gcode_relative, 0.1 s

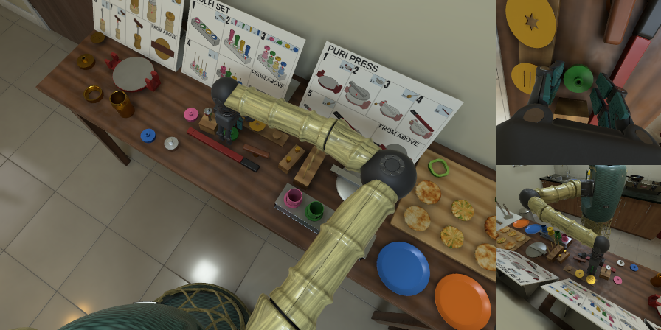R 751 -190 29, 0 0 -100, -84 54 0, 59. Base. Camera 207 -256 1043, 38 1 -93, -1 -100 -1

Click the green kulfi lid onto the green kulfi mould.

G91 G1 X0.1 Y0.3 Z-2.9
